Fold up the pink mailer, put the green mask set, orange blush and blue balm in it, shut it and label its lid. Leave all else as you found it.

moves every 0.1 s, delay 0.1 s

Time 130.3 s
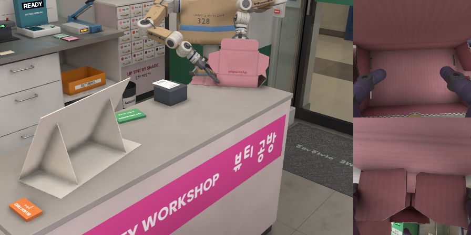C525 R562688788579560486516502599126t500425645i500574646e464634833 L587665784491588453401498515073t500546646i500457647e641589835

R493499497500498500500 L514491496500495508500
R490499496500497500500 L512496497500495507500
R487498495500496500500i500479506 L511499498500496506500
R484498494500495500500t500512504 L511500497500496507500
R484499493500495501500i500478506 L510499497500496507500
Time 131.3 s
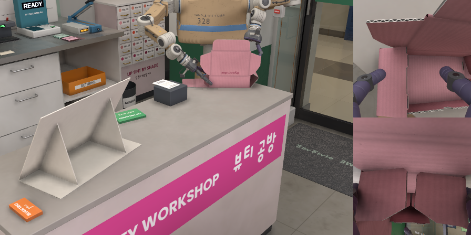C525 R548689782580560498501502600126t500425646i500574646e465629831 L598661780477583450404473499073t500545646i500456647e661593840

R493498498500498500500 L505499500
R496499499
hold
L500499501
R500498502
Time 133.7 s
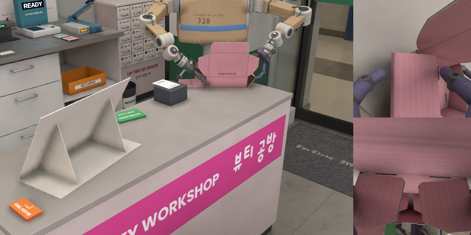C525 R545689780580560501497502600126t500418642i500582642e466627830 L602677775440556443433426497073t500545646i500456647e683620853

Rt500504502
Rt500508504i500489505
Rt500514506i500480507 L499499501t500494500i500506500
Rt500519507i500472509 L496500501499500504500t500488500i500512500
Rt500516505i500476507 L492500500499499507500t500488500
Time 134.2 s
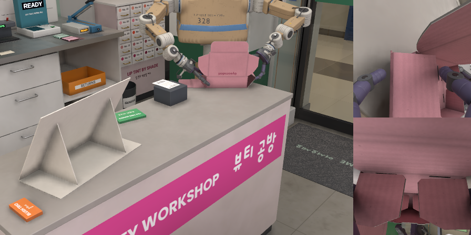C525 R545689780580560501497502600126t500423644i500577645e467627830 L602677775439554443435424498068t500543646i500458647e683621854

Rt500513505i500482506 L491500500499499505500t500488500i500502500
Rt500508503i500489504 L491501501499499501500t500488500i500496500
Rt500505502i500493503 L491501500499499499500t500497500i500502500
Rt500504501i500494502 L490501500499499497500t500496498i500515497
Rt500502501i500496502 L491501500499499496500t500489495i500530492
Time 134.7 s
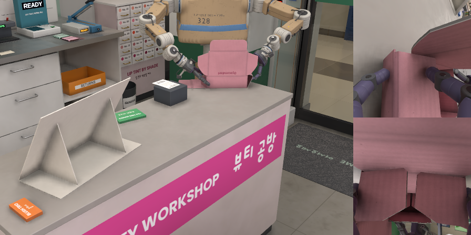C525 R545689780580560501497502600126t500425645i500575646e466627830 L598678774437551441438421497048t500527646i500463647e682625853

Ri500497501 L491501500499499495500t500480492i500538486
Rt500502501i500498501 L492502501499499494500t500488496i500523492
Rt500502501 L492502502499500493500t500498500i500509498
Ri500497501 L492501502500500492500t500506502i500499502
Rt500501501 L493502502500500491500t500510503i500492503
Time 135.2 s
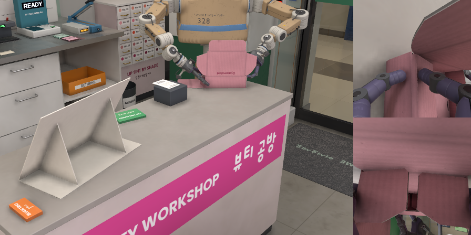C525 R544689780580560501497502600126t500423645i500578644e466627830 L595679774445557439430429498016t500517642i500485642e678623849

Ri500496502 L493503502500500490500t500510503i500490504
L495502501500499489500
L497503502500499487500i500498501
L498503502499499485500t500495499i500505499
L499503502499499484500i500506499
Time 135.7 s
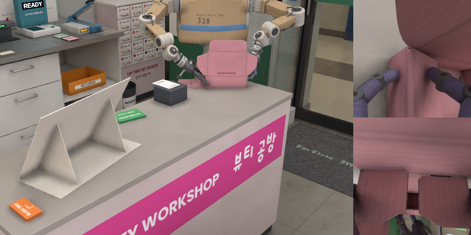C525 R545689780580560501497502600126t500421644i500580644e466627830 L593682774459567438416445497036t500527645i500475645e671619843

L499503502499499484500
Lt500496500i500505500
Rt500503501 L500500501500500496500t500496500i500506499
Lt500496500i500507499
Lt500494499i500509498
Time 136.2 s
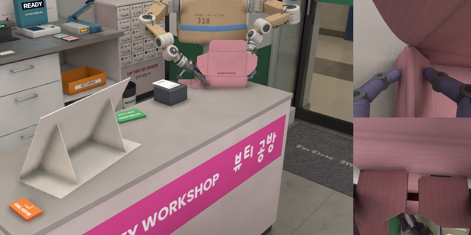C525 R545689780580560501497502600126t500422644i500580644e466627830 L593683774472572437408461497026t500522645i500479645e663615838

Lt500493498i500510497
Lt500492498i500512497
Lt500492498i500513496
Lt500492498i500514496
Lt500492497i500515495
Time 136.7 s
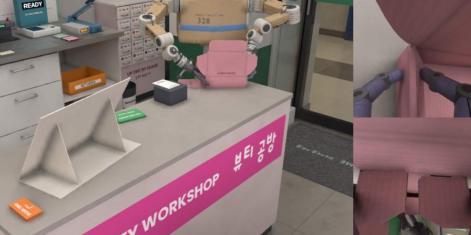C525 R545689780580560501497502600126t500422644i500580644e466627830 L593683774472572437408462497018t500517644i500482645e662615838

Lt500494498i500513496
L498499501500500498500t500499500i500506499
L496500500499501491500t500501501i500503500
L494503500498502485500t500503501i500501500
L494507500499501482500t500503501i500501500
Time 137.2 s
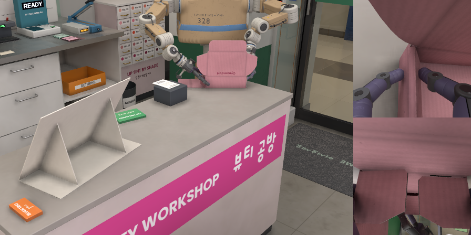C525 R545689780580560501497502600126t500421644i500580644e466627830 L593684773478574436404470498017t500516645i500482645e659614837

L495509501499500481500i500501500
L496509501498500483500t500501500i500501500
L498508502498500484500t500501500
L498509502499500483500i500502500
L498507502499500486500
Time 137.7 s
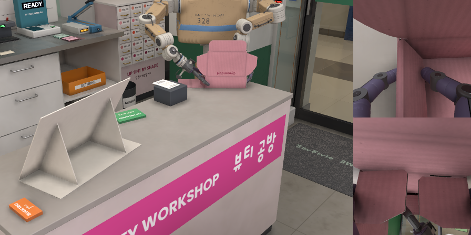C525 R545689780580560501497502600126t500421644i500580644e466627830 L592688773502575434400502499025t500520646i500479646e640612832

L499503502499500492500t500499500i500504500
Li500506499
hold
Li500505499
Li500504499
L501500502500500499500t500495498i500514495
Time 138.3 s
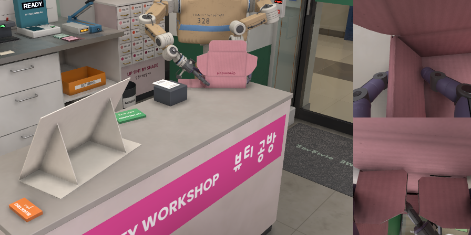C525 R545689780580560501497502600126t500421644i500580644e466627830 L592690773510574433401513499025t500520646i500478647e631613831

L502501502499500498500t500485494i500527488
L502501501498500497500t500476489i500539479
L502499502t500478489i500538478
L500498503499500501500t500485493i500535479
L501497503499500503500t500485493i500534480
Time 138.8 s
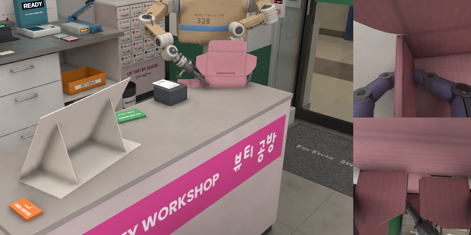C525 R544689780580560501497502600126t500421644i500580643e466627830 L593690773513572432401517499003t500508641i500488643e630614831

L502496502498501505500
L502496501498501507500
L502497502498500507500t500483491
L501497502498500508500
L500498501497500507500
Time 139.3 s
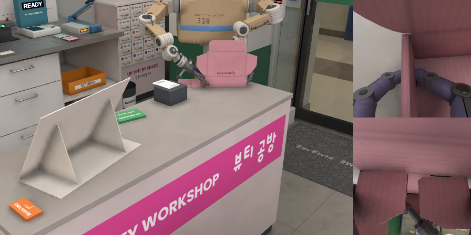C525 R545689780580560501497502600126t500421644i500580643e466627830 L594690773507571430400508499003t500509643i500490644e637614831

L500500501495500505500
L499501502494501502500
L499502503493501500500
L499503503493500499500
L499505503494500500500
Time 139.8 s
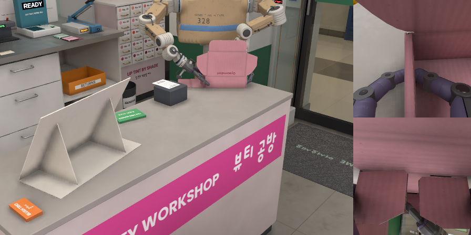C525 R545689780580560501497502600126t500421644i500580643e466627830 L594690773502565424400502499003t500509643i500490643e641616832

L499506503497500499500
L499508503500500497500t500481489i500531481
L499508503500500497500
hold
L500508503
